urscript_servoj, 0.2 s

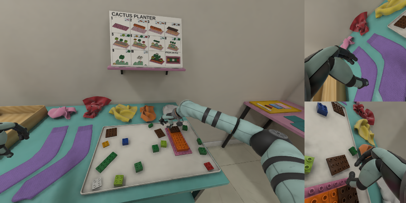R joints 73 66 -58 85 104 -60 9, 631 -242 54, 0 0 -100, 77 64 0, 9, tips 14 24 91, 15 55 91, 5 37 62. L joints 137 98 -122 119 -120 64 -140, 522 336 186, 0 0 -100, -100 -8 0, 53, tips 13 -6 104, 18 -72 106, 3 -72 105. Torso joints 166. Base. Head -15 18. Camera 208 -24 504, 83 -24 -51, -25 -97 6
servoj([1.2778, 1.1477, -1.0116, 1.4861, 1.8148, -1.0391, 0.1584]) # right
rq_move(226) # right
set_thumb([0.014, 0.024, 0.091]) # right
set_index([0.015, 0.055, 0.091]) # right
set_middle([0.005, 0.037, 0.062]) # right
servoj([2.3972, 1.7129, -2.1305, 2.0822, -2.0916, 1.1133, -2.4499]) # left
rq_move(88) # left
set_thumb([0.013, -0.006, 0.104]) # left
set_index([0.018, -0.072, 0.106]) # left
set_middle([0.003, -0.072, 0.105]) # left
set_torso([0.166])
set_base([0.000, 0.000, 0.0000])
set_head([-0.2567, 0.3099])

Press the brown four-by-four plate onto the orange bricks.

servoj([1.3529, 1.0085, -1.0504, 1.4415, 1.7360, -1.0640, 0.2615]) # right
rq_move(227) # right
set_thumb([0.015, 0.024, 0.091]) # right
set_index([0.015, 0.054, 0.091]) # right
set_middle([0.005, 0.036, 0.062]) # right
servoj([2.3967, 1.7142, -2.1309, 2.0836, -2.0923, 1.1125, -2.4492]) # left
rq_move(87) # left
set_thumb([0.013, -0.007, 0.105]) # left
set_base([0.000, 0.000, -0.0001])
set_head([-0.2567, 0.3111])
